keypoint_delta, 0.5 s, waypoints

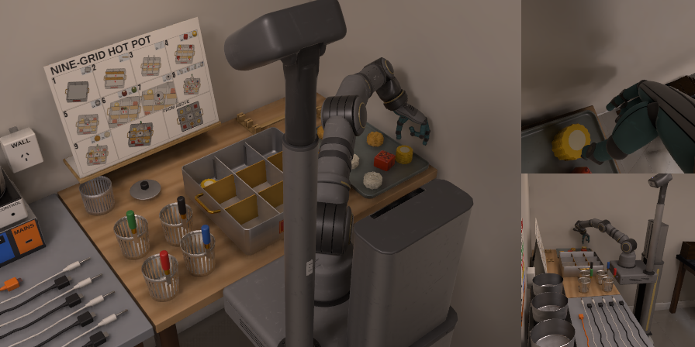R 376 1026 1421, 0 100 -1, 91 0 -42, 39, tips 13 4 105, 13 75 106, 5 36 62. Base. Camera 1109, -2 62 78, 100 3 0

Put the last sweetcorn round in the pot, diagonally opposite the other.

R487541508505501500495501505t500505500i500496500m500500500 B500500500
